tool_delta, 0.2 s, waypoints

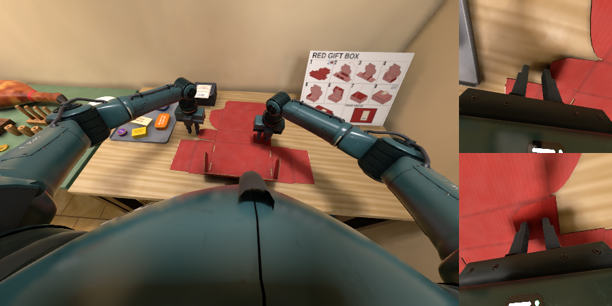R 147 511 451, -4 98 19, 99 7 -10, 25. L -162 508 485, -5 100 1, 99 5 -11, 25. Base. Head 7 55. Camera 533, 0 81 58, 100 0 0

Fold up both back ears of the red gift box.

R498502512498500500501 L502509487498500500501 B500500500
